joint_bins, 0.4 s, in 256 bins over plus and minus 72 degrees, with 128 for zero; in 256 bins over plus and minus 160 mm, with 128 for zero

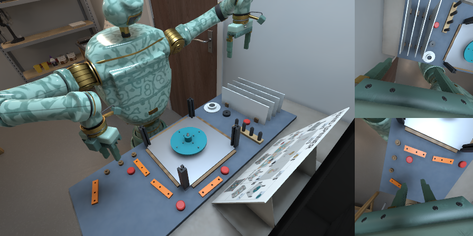R joints 130 66 -113 122 -112 106 -103, 420 -301 992, 1 -1 -100, 84 54 0, 36. L joints 159 76 -122 114 164 -137 89, 384 393 1109, 0 0 -100, 0 -100 0, 110. Torso joints 266. Base. Camera 893 -313 1452, -65 40 -65, 62 78 -13

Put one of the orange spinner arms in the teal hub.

111 114 123 131 123 104 95 82 128 128 128 128 128 128 128 255 127 128 128 128
